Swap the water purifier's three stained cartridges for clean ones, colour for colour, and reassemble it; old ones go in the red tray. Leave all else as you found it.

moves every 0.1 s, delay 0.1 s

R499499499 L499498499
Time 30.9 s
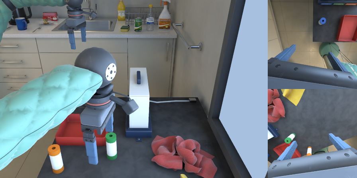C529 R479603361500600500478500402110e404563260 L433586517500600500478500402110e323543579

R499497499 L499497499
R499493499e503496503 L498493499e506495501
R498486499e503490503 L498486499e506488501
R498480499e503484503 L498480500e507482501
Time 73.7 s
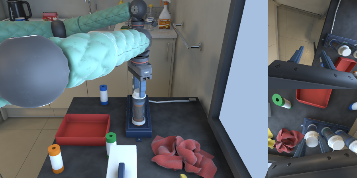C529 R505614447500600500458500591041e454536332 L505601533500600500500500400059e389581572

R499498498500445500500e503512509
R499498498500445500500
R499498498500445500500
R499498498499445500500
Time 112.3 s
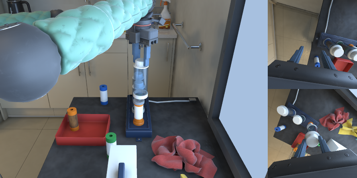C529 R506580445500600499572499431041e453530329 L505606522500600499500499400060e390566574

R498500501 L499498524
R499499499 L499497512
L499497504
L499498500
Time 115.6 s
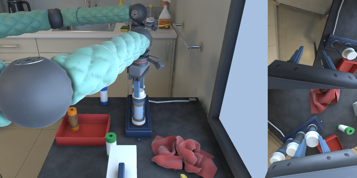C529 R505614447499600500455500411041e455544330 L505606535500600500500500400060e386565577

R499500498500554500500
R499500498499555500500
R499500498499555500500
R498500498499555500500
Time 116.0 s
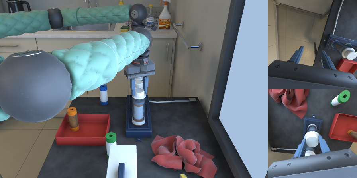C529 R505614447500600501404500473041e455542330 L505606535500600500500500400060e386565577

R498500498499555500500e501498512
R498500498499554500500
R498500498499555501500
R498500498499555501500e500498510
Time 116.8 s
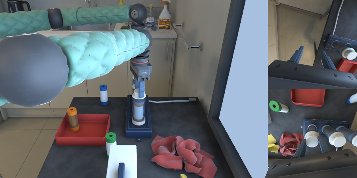C529 R505614447500600500482500598041e454535332 L505606535500600500500500400060e386565577

R497500499500555501500e500496512
R497500499500555501500
R498500499500555501500
R498500499500554501500
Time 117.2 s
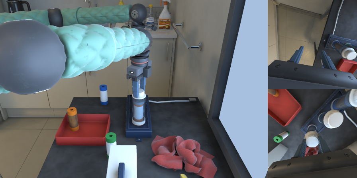C529 R505614447500600500561500579041e454530333 L505606534500600500500500400060e386565577

R498500499500555501500
R498500499500550501510
R498500499499531500500
R498500499499511500500
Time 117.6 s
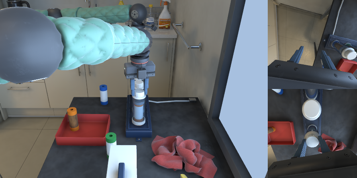C529 R505614447500600500599500515044e453526334 L505606535500600500500500400060e386565577

hold
R499497499500496501500
R499497499500477500500
R499498499501456500500e504516505
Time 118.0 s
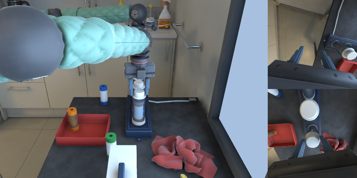C529 R505614447499600499598501518051e453526335 L505606535500600500500500400060e386565577

R498499499501447500500
R498499499500446500500
R499498499500445500500
R499498499500444500500
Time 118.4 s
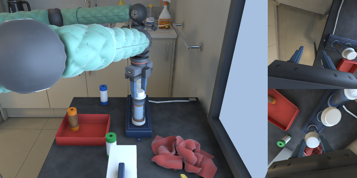C529 R504614447500600500557500582051e454530333 L505606535500600500500500400060e386565577

R499499498500445500500
R499498498501446500500e503514506
R499498499501445500500
R499498499500445500500
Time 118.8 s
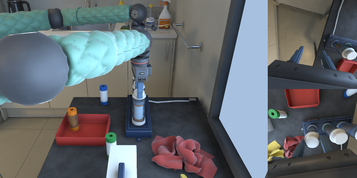C529 R505614447499600500476500597051e454535332 L505606535500600500500500400060e386565577

R499498499500446500500
R499498499501445500500
R499498499501446500500
R499499499500445500500e502511508
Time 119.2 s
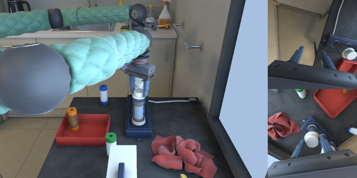C529 R505614447499600500412499548051e455539331 L505606535500600500500500400060e386565577

R499498499500446500500
R499498499501445500500
R499499499501445500500
R499498499500444500500
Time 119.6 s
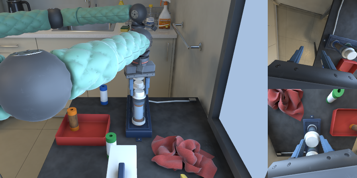C529 R505614447499600500405499468051e455541331 L505606535500600500500500400060e386565577

R499498499500444500500e501509507
R499498499501444500500
R499498499501444500500
R498498499500450500500
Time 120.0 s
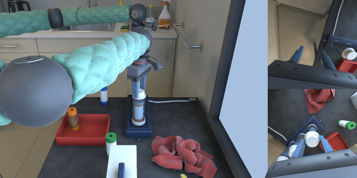C529 R505614447499600500461500408051e455544330 L505606535500600500500500400060e386565577

R499498499500469499500
hold
R499499499500499500500
R499499499500500500460
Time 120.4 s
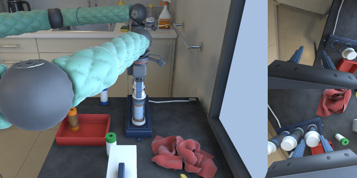C529 R505614447500600500498500400051e455545330 L505606535500600500500500400060e386565577

R499499499500500500460
R498498498500500500460
R498498499500500500490
R499498499500500500490
R498498499500500500490
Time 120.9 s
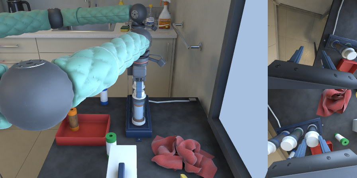C529 R505614447500600500499500400041e455545330 L505606535500600500500500400060e386565577

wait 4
R499498499500523500500
R499499499500547500500e501499511
R498499499500556500500
R498499499500554500500
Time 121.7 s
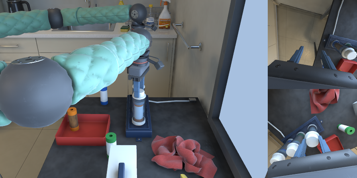C529 R505614447500600500455500411041e455544330 L505606535500600500500500400060e386565577

R499499499500554500500
R498499499500554500500
R498499499500555500500e501499511
R498499499500556500500
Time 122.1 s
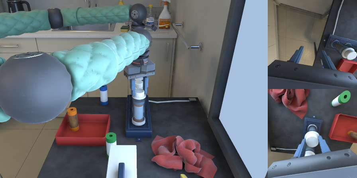C529 R505614447500600500404500473041e455542330 L505606535500600500500500400060e386565577

R498499499500555500500
R498499499500555500500
R498499499500555500500e501498512
R498499499500554500500
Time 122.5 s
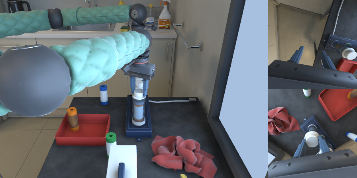C529 R505614447500600500415500553041e455539331 L505606535500600500500500400060e386565577

R498499499500555500500
R498499499500555501500
R498499499500555501500
R498499499500555500500e500496511
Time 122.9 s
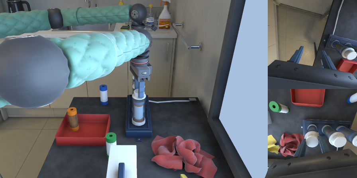C529 R505614447500600500483500599041e454536332 L505606535500600500500500400060e386565577

R498499499500555500500
R498499499500554500500
R498499499500554500500
R498499499500554500500e500495513
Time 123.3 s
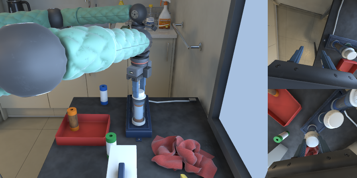C529 R505614447500600500553500585041e454531333 L505606535500600500500500400060e386565577

R498499499500554500500
R498499499500551500510
R498498499500531500509
R498498499500511500500
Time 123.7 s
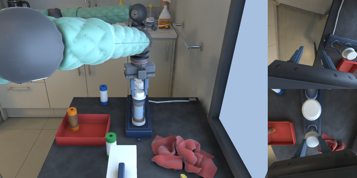C529 R505614447500600500599500514048e453526334 L505606535500600500500500400060e386565577

hold
R499499499500496500500
R499498499500476500500
R499498499500456500500
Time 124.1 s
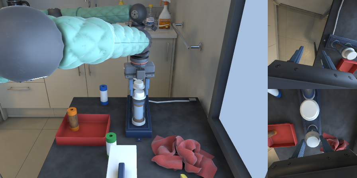C529 R504614447500600500598500518050e453526335 L505606535500600500500500400060e386565577

R499499499500447500500
R499499499500446500500
R499498499500445500500e503515506
R499499498500446500500
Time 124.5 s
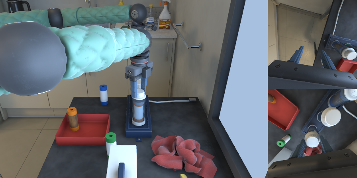C529 R504614447499600500556500583050e454531333 L505606535500600500500500400060e386565577

R499498499501445500500
R499498499501444500500
R499499498500446500500
R499499499500446500500
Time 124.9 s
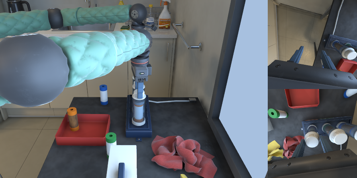C529 R504614447499600500477500597050e454535332 L505606535500600500500500400060e386565577

R499498499501444500500e503513508
R499498499501445500500
R499499499500445499500
R499499499500446499500
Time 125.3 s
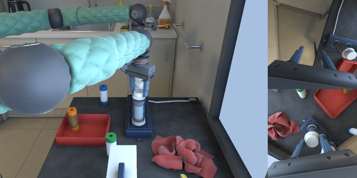C529 R505614447499600500412499548050e455538331 L505606535500600500500500400060e386565577

R499498499500445500500
R499498499500445500500
R499499499501445500500e502511507
R498499499501446501500
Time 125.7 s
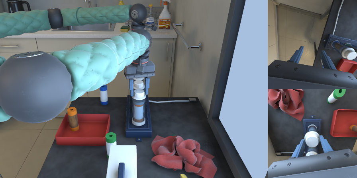C529 R505614447500600500405500467050e455542331 L505606535500600500500500400060e386565577

R498498499500445500500
R499498499500445500500
R499498499500445500500
R499499499500449500500
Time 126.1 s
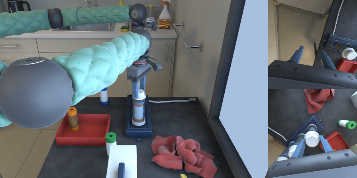C529 R504614447499600500460500408050e455545330 L505606535500600500500500400060e386565577

R499499499500468500500
R499499499500489500500
R499498499
R499498498500500500460
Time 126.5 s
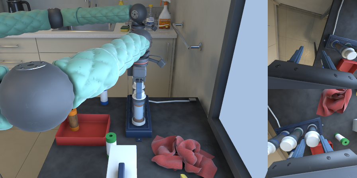C529 R505614447499600500499500400050e456546330 L505606535500600500500500400060e386565577

R499498498500500500460
R499498499500501500460
R499498499501501500490
R499498499501504500490
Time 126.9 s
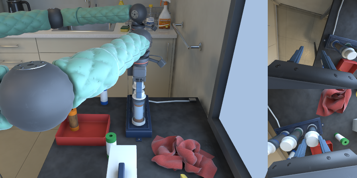C529 R505614447499600500498500400041e456546330 L505606535500600500500500400060e386565577

R499498499500523500490e501501510
R499498499500544500500
R499499499500553500500
R499499499500554500500
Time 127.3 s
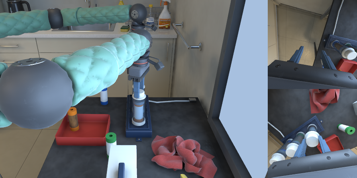C529 R505614447499600500455500411041e455545330 L505606535500600500500500400060e386565577

R499499498500555500500e501498510
R499499498500556500500
R499499498499554500500
R498499498499554500500
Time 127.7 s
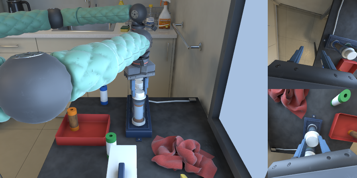C529 R505615447499600501404500473041e455542330 L505606535500600500500500400060e386565577

R498499498499555500500
R498499498499556500500
R498499498499556500500e500496511
R498499498499555501500
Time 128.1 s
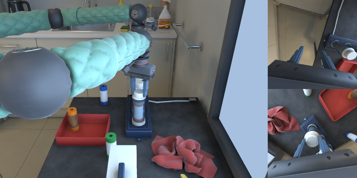C529 R505615447500600501415500553041e455540331 L505606535500600500500500400060e386565577

R498499498499555501500
R498499498499555501500
R497499499500556501500
R497499499500556500500e500496511
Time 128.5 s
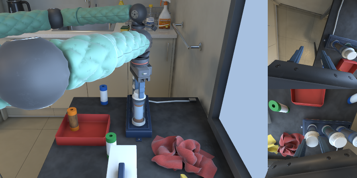C529 R505615447500600500482500598041e454536332 L505606535500600500500500400060e386565577

R497499499500555501500
R497498499500555501500
R498498499500555501500
R498498499500556501500
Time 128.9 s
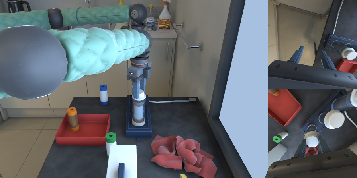C529 R505615447500600500561500579041e454532333 L505606534500600500500500400060e386565577

R498498499500555500500e500494514
R498498499499552500500
R498498499499532501500
R498498500500511501500
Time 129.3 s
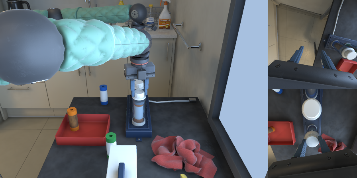C529 R505615447500600500599500515041e453527334 L505606535500600500500500400060e386565577

hold
hold
R498498499500500501510
hold
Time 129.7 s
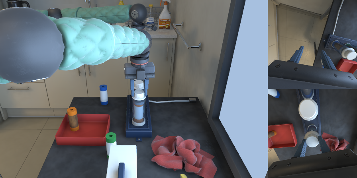C529 R505615447500600500599500510041e453526335 L505606534500600500500500400060e386565577

hold
hold
R499499499500487500500
R499499499500465500500
